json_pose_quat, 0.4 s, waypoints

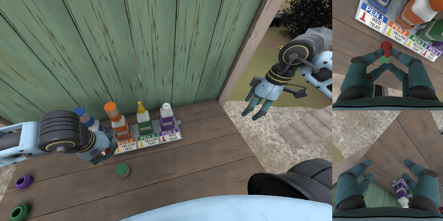R 345 -410 240, 0 0 -100, -73 68 0, 67, tips 19 -42 131, 19 42 131, -19 42 131, -19 -42 131. L 335 152 165, 16 -5 -99, 46 -88 12, 8, tips 18 11 131, 19 -13 131, -19 -6 130, -19 6 130. Base. Camera 125 -18 614, 60 -15 -79, -24 -97 0
{"right": {"position": [0.345, -0.410, 0.240], "rotation": [0.002, -0.397, 0.918, 0.001], "gripper": 0.067, "thumb": [0.019, -0.042, 0.131], "index": [0.019, 0.042, 0.131], "middle": [-0.019, 0.042, 0.131], "ring": [-0.019, -0.042, 0.131]}, "left": {"position": [0.335, 0.152, 0.165], "rotation": [0.044, 0.967, 0.242, 0.073], "gripper": 0.008, "thumb": [0.018, 0.011, 0.131], "index": [0.019, -0.013, 0.131], "middle": [-0.019, -0.006, 0.130], "ring": [-0.019, 0.006, 0.130]}, "base": [0.000, 0.000, 0.000]}

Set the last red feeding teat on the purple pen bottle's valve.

{"right": {"position": [0.345, -0.411, 0.240], "rotation": [0.002, -0.397, 0.918, 0.003], "gripper": 0.068}, "left": {"position": [0.328, -0.017, 0.228], "rotation": [0.051, 0.985, 0.152, 0.066], "gripper": 0.000, "thumb": [0.018, 0.007, 0.128], "index": [0.019, -0.004, 0.127], "middle": [-0.019, 0.002, 0.126], "ring": [-0.019, -0.001, 0.126]}}
